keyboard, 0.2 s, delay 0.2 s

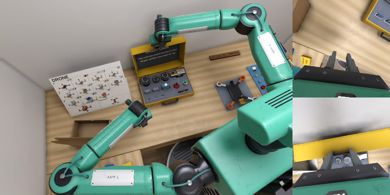R 11 821 692, -8 95 30, 97 0 25, 50. L -94 945 264, 0 100 0, 87 0 49, 32. Base. Camera 1097, -7 91 40, 100 8 0

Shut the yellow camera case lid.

R> d7 r2 s27 i3 j1 x10
